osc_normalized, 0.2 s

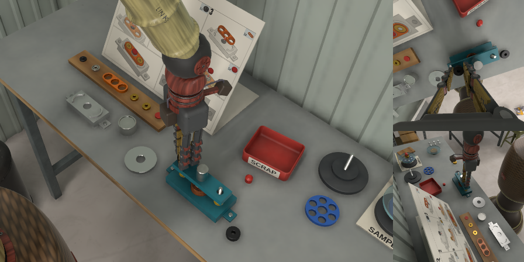R 490 76 96, 1 0 -100, -7 -100 0, 27. Camera 176 -401 867, 37 52 -77, 84 -54 4

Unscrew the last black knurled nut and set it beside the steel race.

[0.005, 0.009, 0.074, 0.009, 0.009, -0.024, 0.73]
